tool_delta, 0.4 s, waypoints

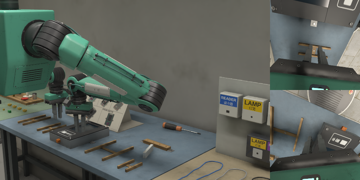R -241 550 1554, 1 100 1, -97 1 23, 18. L -385 560 1772, 0 100 0, -70 0 -72, 17. Base. Camera 638, 0 23 97, 100 0 0

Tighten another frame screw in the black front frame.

R512542509500500477500 L497461497500500400500 B500500500
